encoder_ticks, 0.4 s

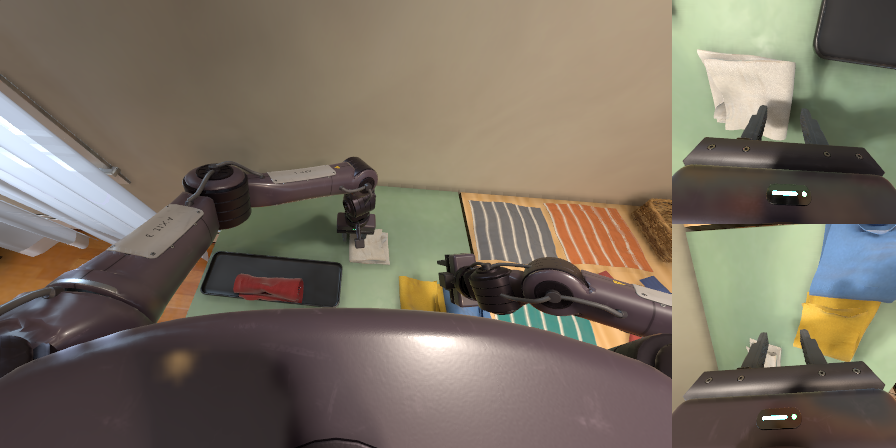R joints 76 96 -122 143 -29 -48 13, 303 -290 922, 42 -4 -91, -91 -9 -41, 46. L joints 68 -2 -98 63 -73 -16 150, 450 -60 835, 0 0 -100, 6 100 0, 47. Torso joints 814. Base. Head 0 60. Camera 121 -3 1508, 49 0 -87, 0 -100 0
2913,3142,663,3672,1714,1507,2197,46,2824,2031,934,2764,1215,1864,3756,47,814,0,0,2048,2048,2733

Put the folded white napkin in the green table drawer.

2913,3142,663,3672,1714,1508,2197,46,2811,2024,926,2742,1232,1861,3741,47,814,0,0,2048,2048,2732
